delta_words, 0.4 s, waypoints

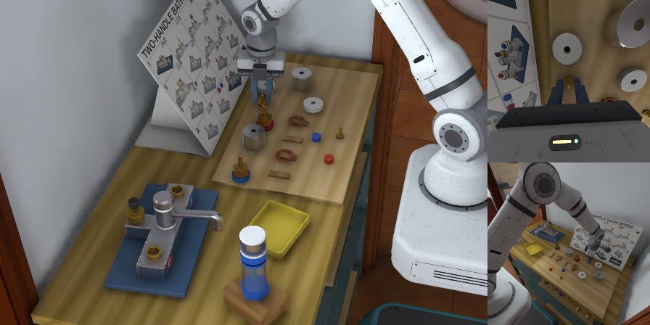R 4 1194 1635, 0 100 0, 99 0 -13, 22. Camera 1230, -2 65 76, 100 3 0

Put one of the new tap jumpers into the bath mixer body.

R right 0 close 22
